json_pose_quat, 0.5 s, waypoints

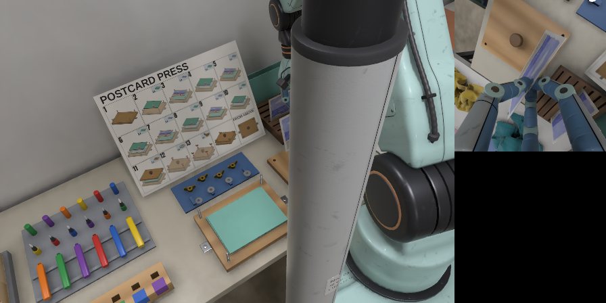R 403 -102 949, -29 -4 -96, 95 10 -29, 0, tips 0 -7 147, 5 5 147, -6 5 146. Base. Camera -150 318 1559, 63 -22 -75, -42 -90 -8
{"arm": {"position": [0.403, -0.102, 0.949], "rotation": [0.097, -0.661, -0.736, 0.112], "gripper": 0.000, "thumb": [0.000, -0.007, 0.147], "index": [0.005, 0.005, 0.147], "middle": [-0.006, 0.005, 0.146]}, "base": [0.000, 0.000, 0.000]}

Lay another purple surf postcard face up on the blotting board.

{"arm": {"position": [0.321, 0.081, 0.932], "rotation": [0.215, -0.632, -0.705, 0.238], "thumb": [0.000, 0.004, 0.141], "index": [-0.007, -0.004, 0.138], "middle": [0.007, -0.003, 0.138]}}
